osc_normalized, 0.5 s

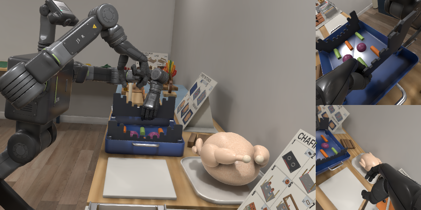R 421 -291 1181, 0 1 -100, 90 43 0, 32, tips 15 23 124, 24 70 125, 7 70 125, -10 41 66, -22 39 59. L 407 304 920, -19 33 -93, 8 94 32, 0, tips 15 -53 120, 20 -58 126, 4 -45 121, -12 -46 119, -26 -54 108. Base. Camera 574 -1347 1349, -6 98 -21, 99 8 8

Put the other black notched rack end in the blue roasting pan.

[0.000, 0.000, 0.000, 0.000, 0.000, 0.000, 0.33, 0.000, 0.000, 0.000, 0.000, 0.000, 0.000, 0.000, 0.000, 0.000, 0.000, 0.000, 0.000, 0.000, 0.000, 0.000, -0.009, 0.000, -0.038, -0.016, -0.005, -0.014, 1.00, 0.000, 0.000, 0.000, 0.000, 0.000, 0.000, 0.000, 0.000, 0.000, 0.000, 0.000, 0.000, -0.003, -0.008, 0.002, 0.000, 0.000, 0.000]
